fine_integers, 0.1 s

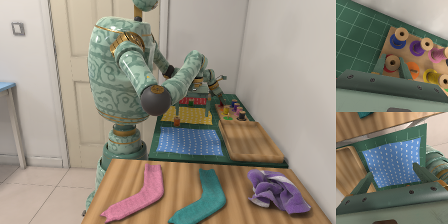R 341 -250 163, 1 0 -100, -100 0 -1, 110. L 575 283 42, 57 8 -82, 14 -99 0, 34. Base. Camera 270 -1186 521, -3 93 -36, 100 5 4
34075,-25016,16317,-22208,22146,-49,11000,57464,28252,4216,-29508,-2075,-9298,3357,0,0,0

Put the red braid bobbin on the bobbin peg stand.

34064,-25015,16321,-22207,22146,-54,11000,57410,28231,3922,-29513,-2078,-9306,3066,-9,-2,0
